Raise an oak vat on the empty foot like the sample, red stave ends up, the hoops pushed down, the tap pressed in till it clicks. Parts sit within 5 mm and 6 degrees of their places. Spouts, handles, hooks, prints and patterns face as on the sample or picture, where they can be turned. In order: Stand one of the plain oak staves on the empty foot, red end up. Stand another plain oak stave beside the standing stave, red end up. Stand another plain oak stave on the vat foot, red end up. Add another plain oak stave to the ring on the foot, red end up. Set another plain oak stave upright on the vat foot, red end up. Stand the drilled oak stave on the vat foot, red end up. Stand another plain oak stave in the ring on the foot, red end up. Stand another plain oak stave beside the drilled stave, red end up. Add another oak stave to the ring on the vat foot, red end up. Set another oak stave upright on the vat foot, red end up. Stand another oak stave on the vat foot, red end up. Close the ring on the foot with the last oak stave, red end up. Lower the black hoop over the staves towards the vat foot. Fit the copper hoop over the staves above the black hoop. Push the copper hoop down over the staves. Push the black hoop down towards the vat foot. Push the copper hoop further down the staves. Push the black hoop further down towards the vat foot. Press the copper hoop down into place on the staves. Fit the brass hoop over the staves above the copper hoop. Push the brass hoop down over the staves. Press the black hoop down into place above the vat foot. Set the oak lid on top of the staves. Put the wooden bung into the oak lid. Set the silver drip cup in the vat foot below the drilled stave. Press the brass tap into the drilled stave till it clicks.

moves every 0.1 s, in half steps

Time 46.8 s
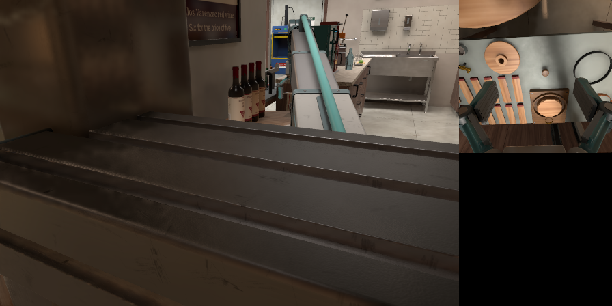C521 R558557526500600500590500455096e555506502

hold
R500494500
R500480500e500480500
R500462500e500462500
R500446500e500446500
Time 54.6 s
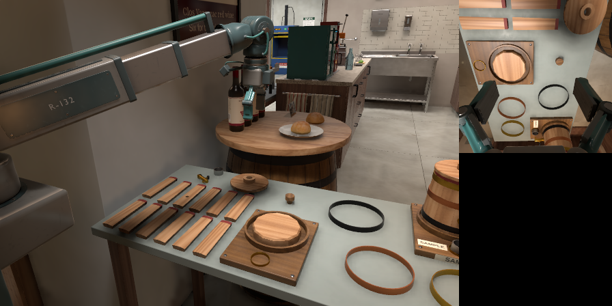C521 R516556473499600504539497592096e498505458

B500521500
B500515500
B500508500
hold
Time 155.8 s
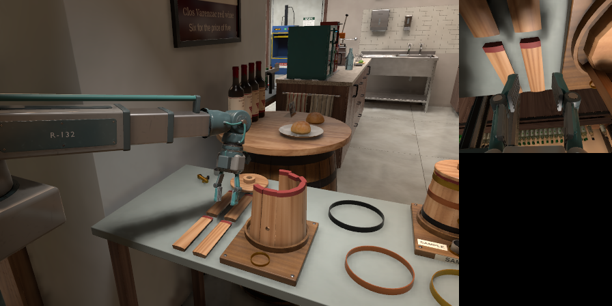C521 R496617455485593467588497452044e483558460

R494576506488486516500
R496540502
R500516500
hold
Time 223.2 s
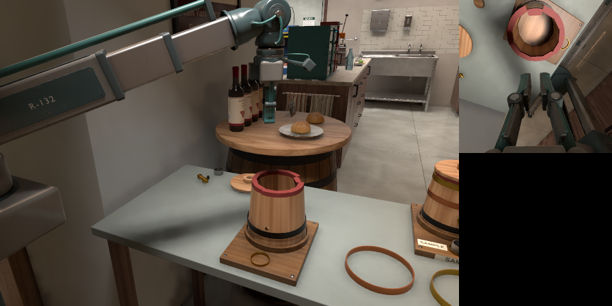C521 R525550439500600500507500400006e502500432

R548620502
R552632502
R550636502
R546632502
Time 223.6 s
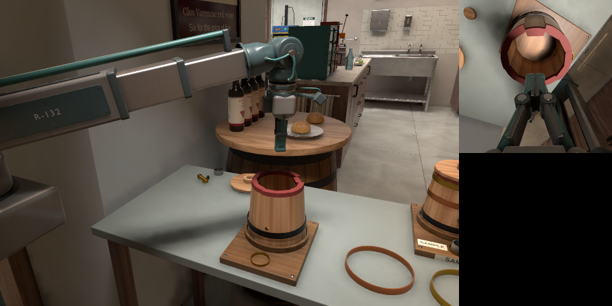C521 R533571440500600500507500400000e509518433

R536616502
R526598500
R520568500
R518542500
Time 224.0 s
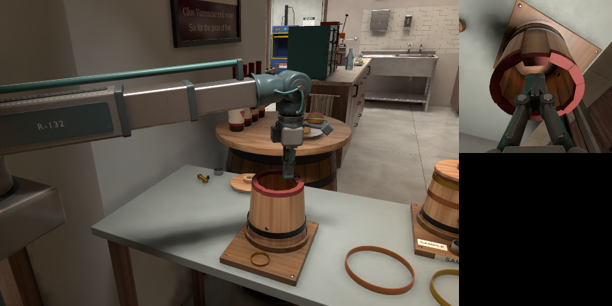C521 R538589440500600500507500400000e514533433

R522520502
R524508502
R522502502
R518502502
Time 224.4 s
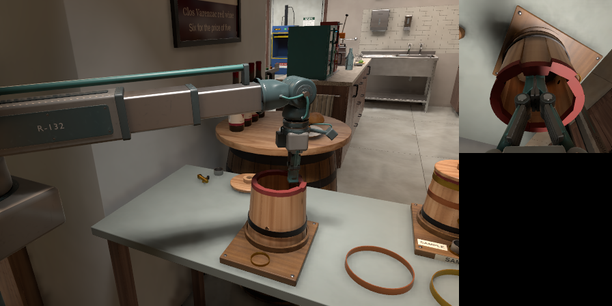C521 R542591440500600500507500400000e518535433

hold
hold
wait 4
R500498500
R496494500
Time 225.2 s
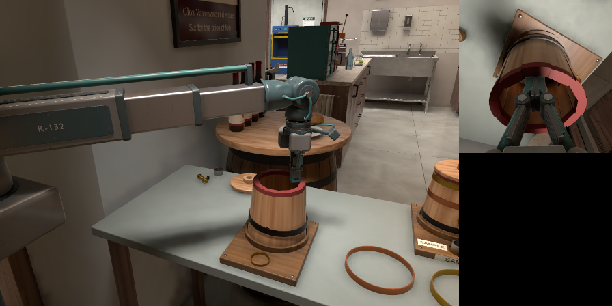C521 R543591440500600500507500400000e519535433

R492486498
R478470498
R460456496
R424464496
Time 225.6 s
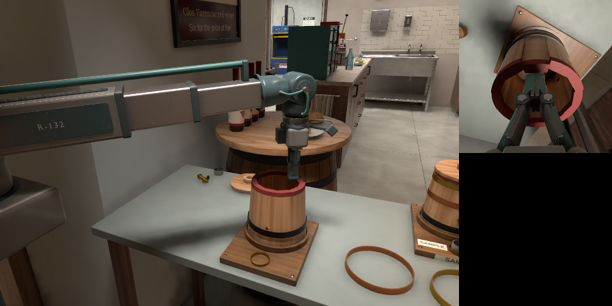C521 R540587440500600500507500400000e516532433

R398486494
R400516494
R422532494
R450536496
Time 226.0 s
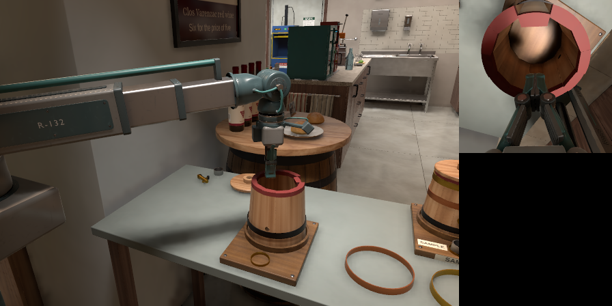C521 R525587439501600500507500400000e501532431

R470530498500500502500
R480518498
R486508500
R490504500
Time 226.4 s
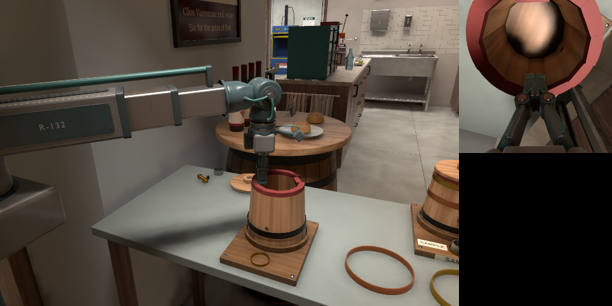C521 R520591439500600500507500400000e497535431

hold
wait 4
R500498498
hold
hold
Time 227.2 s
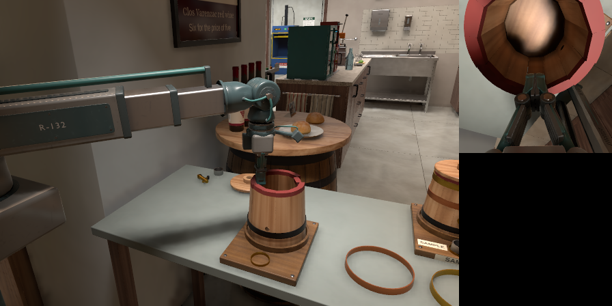C521 R520591438500600500507500400000e496535431

hold
R502498500
hold
R504492500
R506482500
R506448500
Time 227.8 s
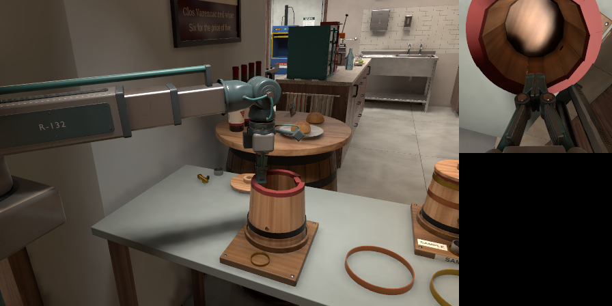C521 R520590438500600500507500400000e497534431

R506410502500500500524
R508374502
R508354502
R510344502
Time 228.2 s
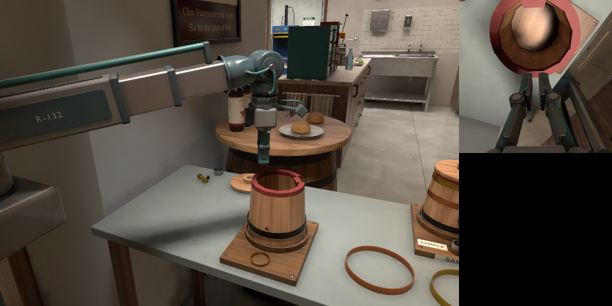C521 R521572439500600500507500400015e498519431

R510346502
R508366502
R506396502
R504436502
